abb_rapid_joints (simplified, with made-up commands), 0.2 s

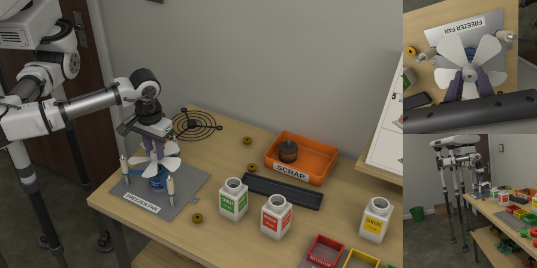R joints 95 96 -81 126 100 -93 -34, 565 -198 127, 0 0 -100, -92 40 0, 27. Torso joints 647. Base. Camera 883 -1124 998, -15 75 -64, 99 16 -5
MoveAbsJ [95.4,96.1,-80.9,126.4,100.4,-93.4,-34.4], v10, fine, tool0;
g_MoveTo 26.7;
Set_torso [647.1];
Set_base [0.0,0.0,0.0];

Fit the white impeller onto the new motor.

MoveAbsJ [95.4,96.0,-81.1,126.5,100.1,-93.2,-34.4], v10, fine, tool0;
g_MoveTo 1.0;
Set_base [-0.1,-0.1,0.0];
